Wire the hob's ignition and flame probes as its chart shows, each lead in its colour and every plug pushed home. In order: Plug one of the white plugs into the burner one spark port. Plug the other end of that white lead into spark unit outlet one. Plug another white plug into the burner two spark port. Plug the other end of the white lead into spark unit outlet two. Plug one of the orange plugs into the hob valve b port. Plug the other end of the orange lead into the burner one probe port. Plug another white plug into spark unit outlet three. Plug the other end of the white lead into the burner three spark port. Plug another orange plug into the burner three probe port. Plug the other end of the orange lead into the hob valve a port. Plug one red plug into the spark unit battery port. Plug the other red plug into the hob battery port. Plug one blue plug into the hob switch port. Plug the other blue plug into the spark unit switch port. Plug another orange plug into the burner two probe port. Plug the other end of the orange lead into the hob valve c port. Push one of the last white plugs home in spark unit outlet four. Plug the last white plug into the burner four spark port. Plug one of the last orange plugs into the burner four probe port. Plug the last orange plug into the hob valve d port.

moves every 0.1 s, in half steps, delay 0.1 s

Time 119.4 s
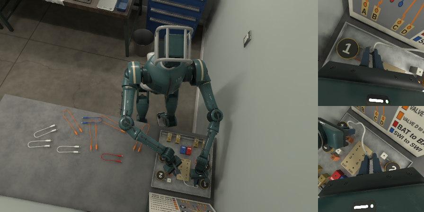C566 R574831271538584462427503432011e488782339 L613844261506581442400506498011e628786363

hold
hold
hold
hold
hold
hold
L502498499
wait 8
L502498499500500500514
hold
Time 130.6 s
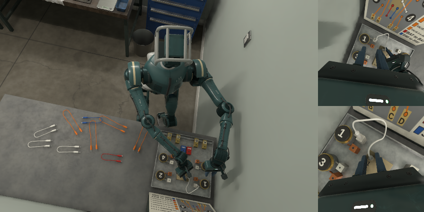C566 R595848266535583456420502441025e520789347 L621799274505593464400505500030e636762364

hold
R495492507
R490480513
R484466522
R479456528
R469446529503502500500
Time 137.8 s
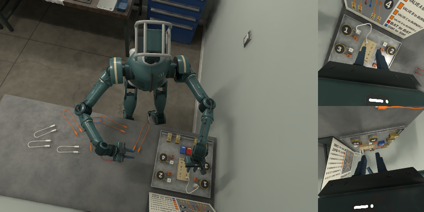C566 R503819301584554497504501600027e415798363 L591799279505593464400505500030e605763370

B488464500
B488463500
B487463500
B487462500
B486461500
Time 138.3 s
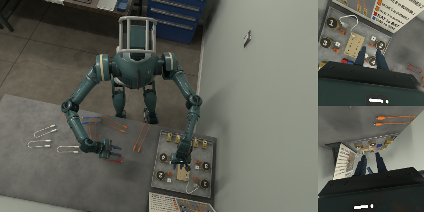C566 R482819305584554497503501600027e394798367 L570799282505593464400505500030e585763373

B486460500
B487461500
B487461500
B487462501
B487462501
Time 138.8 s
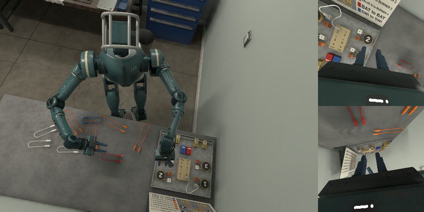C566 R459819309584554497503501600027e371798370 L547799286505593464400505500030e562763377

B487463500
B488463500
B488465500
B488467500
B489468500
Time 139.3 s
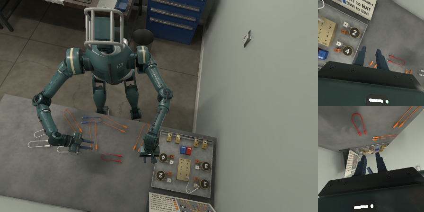C566 R436819313584554497503501600027e346798375 L524799290505593464400505499030e537763382

B490469500
B490471500
B491473500
B492475500
B492477500
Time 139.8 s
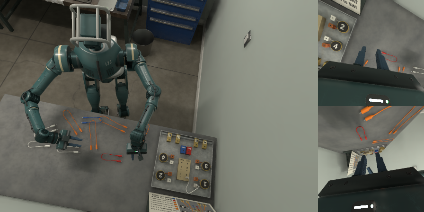C566 R421819316584554497503501600027e333798377 L509799293505593464400505499030e523763384

B493480500
B494482500
B495484500
B495487500
B496490500
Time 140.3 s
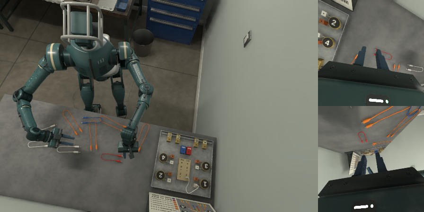C566 R410819317584554497503501600027e321798379 L497799295505593464400505499030e512763386

B497493501
B499495501
hold
hold
hold
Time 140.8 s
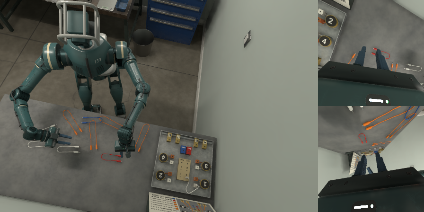C566 R406819318584554497503501600027e318798379 L494799296505593464400505499030e508762386

hold
hold
R500504500 L492500507
R500510500 L483502514497502500504
R500516500 L473502523497504500500
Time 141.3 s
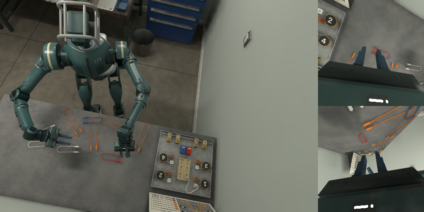C566 R406819318584554497503501600027e318799379 L493799297505593463400505500031e509763387

R500520500 L464502531497506500500
R500526500 L453502540494506500500
R498530501500498500500 L447504546493506501500
R497532500 L445504547496508501500
R497532500 L444504548496508501503
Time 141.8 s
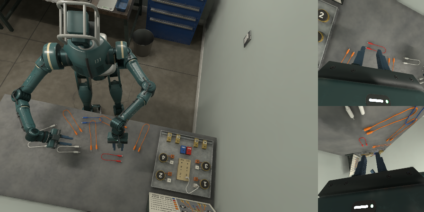C566 R406826318584554498502501600027e318801380 L481800307503591458400506505034e516764391

R498534501 L444506548496508501500e512498508
R500534500 L444508545496508501496
R500534500 L444506545496508501500
R500534500 L445508547497508500500
R500534500 L443508547497510500500
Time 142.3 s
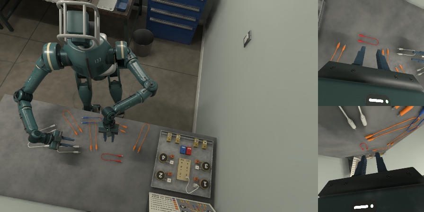C566 R406835318584554498502501600027e319805382 L465801320499589454401506512033e520765393

R498534501 L440510547496510501500
R498534501501498502500 L441508545496508501500e488498492
R500534500 L443508547497510500500
R500536500500500500500 L441508545497510500500
R500536500 L441510545496508501504
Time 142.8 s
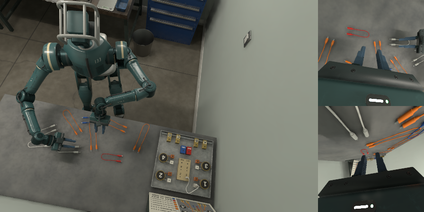C566 R406845318584554499501500600027e321808382 L449804332495587451402506521033e517765391

R499534498 L441508545497510503500
R499536498 L443508547498510501497
R500536500 L441510545497510500500e470496484
R502536499 L440510544497510500500
R500534500 L446510539498508501500
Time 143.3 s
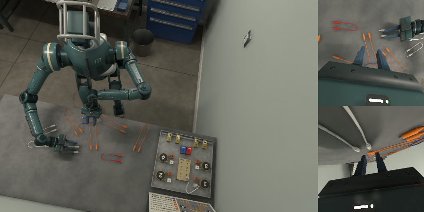C566 R406855318584554499501500600027e323812383 L433806345490585448405507529034e510766387

R500528500 L456510532498508501500
R500520500 L468508525
R500512500 L477504517500504500500
R500508500 L488502508
hold
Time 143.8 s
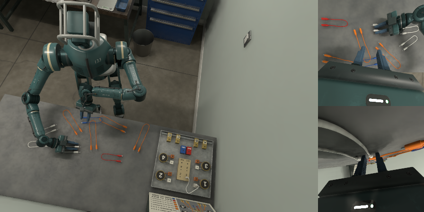C566 R406861318584554499501500600027e326815384 L423808351487585448406507534034e503766384

hold
hold
hold
R500500500500500500473 L500500500
hold
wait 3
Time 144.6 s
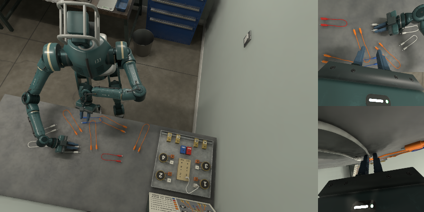C566 R406861318584554498502500600012e326815384 L423808351487585448406506534034e503766384

hold
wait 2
R500492500
R499482498e492486497
R496468498
R497458500
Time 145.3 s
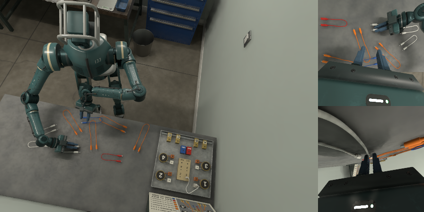C566 R405858318584554498502500600011e325813384 L423808351487585448406506534034e502766384

R498450501
R498442501
R500440500500498500500
R503440500
R506438500500498503500
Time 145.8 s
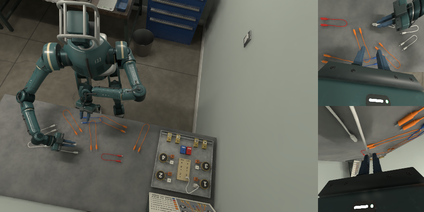C566 R405843318584554499501501600011e321808383 L423808352487585448406506534034e502766384

R507440502
R510442502500498503500
R511442501501498504500
R514440501501498504500
R514444504500496506500
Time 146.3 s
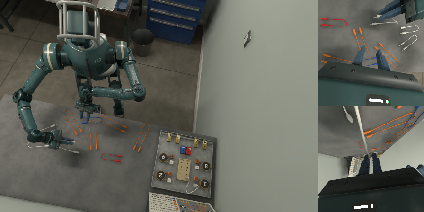C566 R407827318582557500500500600011e320802379 L423808351487585448406506534034e503766384

R511442504
R511444504500498503500e504468483
R511444504501498504500
R508442503500498506500
R508442503
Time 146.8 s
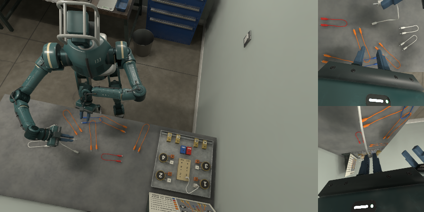C566 R410811320579561502497500600011e322794374 L423808351487585448406506534034e502766384

R508440503500498503500
R510440505500496503500
R508440503498496504500
R505440503500498506500
R507440505
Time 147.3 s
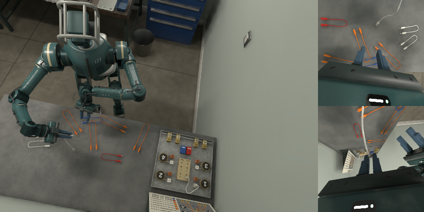C566 R412795321577564504495501600011e325786370 L423808351487585448406506534034e502766384

R508440506500498503500
R507442505500498503500
R508440506500498503500
R508440506500498503500
R507448505500498503500
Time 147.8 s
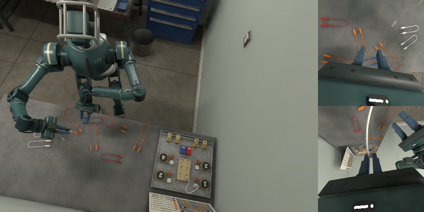C566 R414778322575566505493501600011e330777366 L423808351487585448406506534034e502766384

R504456505500498503500
R504468505500498503500
R503478503
hold
hold
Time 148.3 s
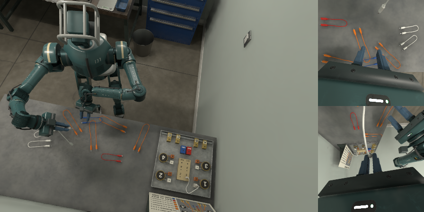C566 R415769323573568506491501600011e334770364 L423808351487585448406506534034e502766384

R502500499
hold
hold
hold
hold
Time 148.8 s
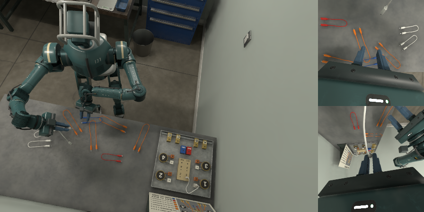C566 R415769323574567506492501600011e335769364 L423808351487585448406506534034e503766384

hold
hold
hold
hold
hold
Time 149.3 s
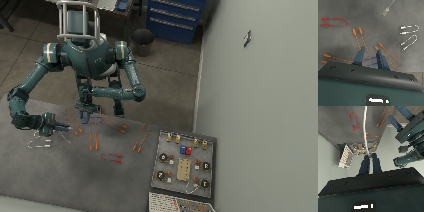C566 R415769323574567506492501600011e335769364 L423808351487585448406506534034e503766384

hold
hold
hold
hold
hold
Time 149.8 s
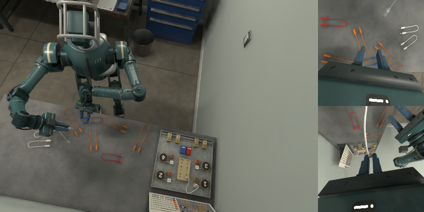C566 R415769323574567506492501600011e335769364 L423808351487585448406506534034e503766384

hold
hold
hold
hold
hold
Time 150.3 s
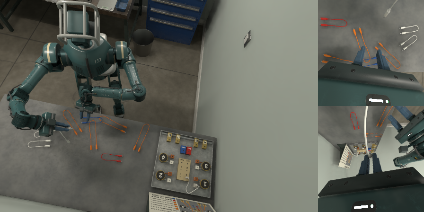C566 R415769323574567506492501600011e335769364 L423808351487585448406506534034e503766384

hold
hold
hold
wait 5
L495504497498500501500
L487508490
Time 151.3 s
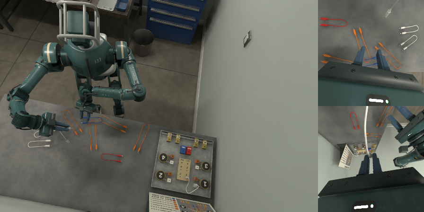C566 R415769323574567506492501600011e335769364 L423808351487585448406506534034e503766384

L481514484496500501500
L476518478494500502500
L468520472494500502500
L466520466494500502500
L467522462493500501500
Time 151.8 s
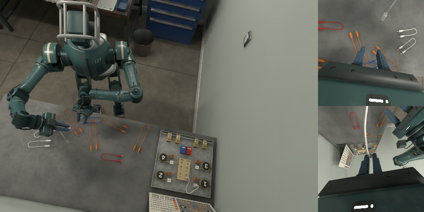C566 R415769323574568506492501600011e335769364 L417812346486582445406506534034e497769382

L469522458494500502500
L469518455494500502500
L471516454e468506493
Re496492501 L475512456498500501500
L478508453498500501500
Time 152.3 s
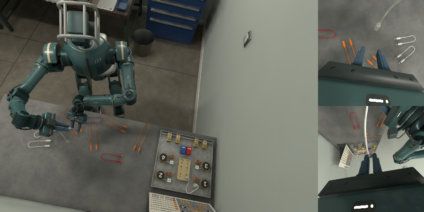C566 R415769323574568506492501600011e335770364 L409818335485579441406507533034e488773379

L481508450
L485510449498500501503
L486504454
L487500464
L489498472
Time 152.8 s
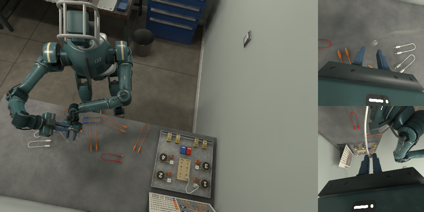C566 R415769323574568506492501600011e334768365 L404820321484579440406506533034e480774378

L493500480500500500503
L498500489500500500496
hold
hold
hold
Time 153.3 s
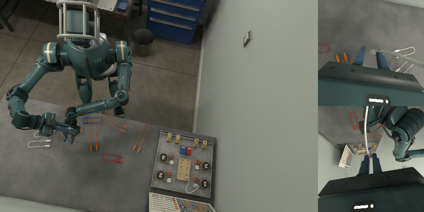C566 R415769323574567506492501600011e334768365 L402820317484579440406506533033e477775378

hold
L500500500500500500467
hold
hold
hold
hold
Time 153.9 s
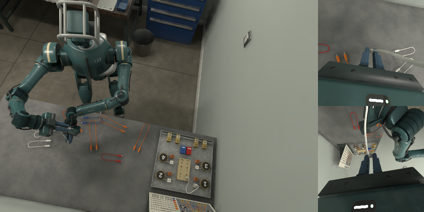C566 R415769323574567506492501600011e334768365 L402820317484579440406506533012e477775378

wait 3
R496502501500496503500 L503500500
R493504501500490506500 L506498500
R489504502498484507500 L510498499502498499500
R487506503498480510500 L513498497502496499500
R481508503498476513500 L516496497502494499500
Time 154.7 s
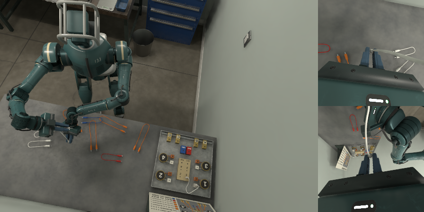C566 R413770324571570510484501599011e335767364 L403820317485579441406506533011e478775378

R479512503496472514500 L519496497502494499500
R479512503495470515500 L520496496503494500500
R480512501495472515500e520474496 L520496496503494500500
R482512500493472514500 L519496497502496499500
R482512500492470515500e517468501 L520496496502496499500
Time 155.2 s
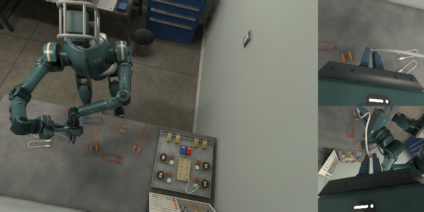C566 R407773325557579524460501591011e341762363 L408819316488580442404506528011e480774378

R485512497492470515500e517464504 L523496496502494499500e513492500
R486512496490472513500 L523494496502494499500
R487512498489472512500e516476500 L521494497503494500500
R489514496488472513500e513474502 L523496496
R490512495488472513500e514474504 L523494496500496500500
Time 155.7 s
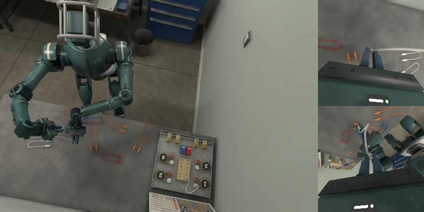C566 R402777324538587530436501576011e346755363 L414818315492581442403507523011e483772379

R495512494488472510500 L523496496500494500500
R496514493486472512500e511480504 L523496496500494500500
R495514491486472512500e507476505 L525494495502494499500
R498514491485472510500e505478506 L525494495502494499500
R501516492484472509500e502480506 L525494495
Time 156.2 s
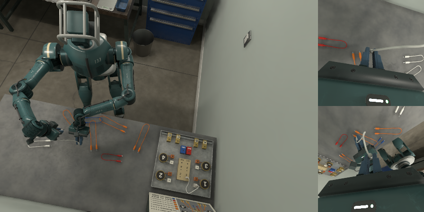C566 R399780321520594527417501556011e349749364 L421816314495582443402507518011e488771379

R501514489482474507500 L525494495500496500500
R501514489482474507500e497488505 L523492496500494500500
R501516489482474507500 L523494496500494500500
R504514489481474506500 L526494493501494502500
R505514488480472504500 L527494495
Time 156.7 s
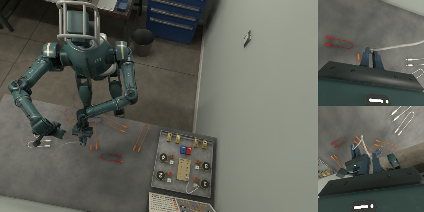C566 R399784317507599514405502532011e349745365 L427814313498582443401507514011e492771380

R507516486481472503500 L527494495502496499500
R508516488481474503500 L527494495502494499500
R508516488481474503500 L529494494500494500500
R508516488482474500500 L529492494500496500500
R511516488482472500500 L532492494500496500500
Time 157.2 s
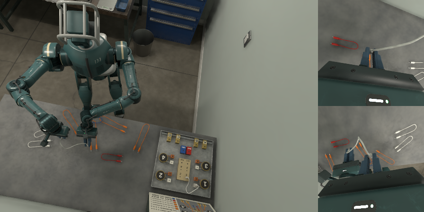C566 R401788312502600497400502506011e346746365 L435813312500582443401506509011e496770381

R511514488483472499500 L532494494500494500500
R514514488483472499500 L532494494500494500500
R515516490483472496500 L533494495500496500500e519488507
R516516491483472496500 L534494494500496500500
R519514491485472495500 L536492493500494500500
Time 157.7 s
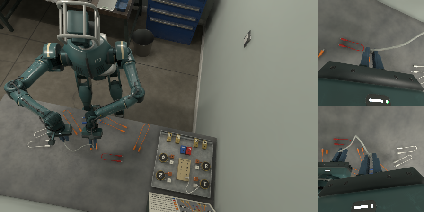C566 R405793308506598481402502479011e342749365 L444811310503582444400506504011e501769383

R522514492485472495500 L539492493500494500500
R526516491486472493500 L540494494500496500500
R531516490486470493500 L542494493500494500500
R535516491486470493500 L543494492500494500500
R538516491488470492500 L545494491500496500500
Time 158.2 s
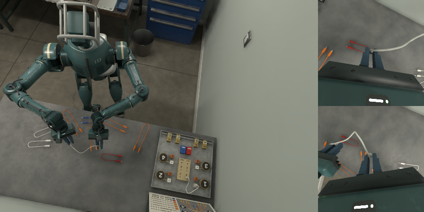C566 R413796305518594471412502452011e339754365 L454809309506582444400506499011e507768386

R542516493489470491500 L545494491500496500500
R544518493489470491500 L547494491500494500500
R544516493489470491500e508516493 L550492491500494500500
R546514495489472491500 L552492493500496500500
R543516495492474491500 L544492493499496498500
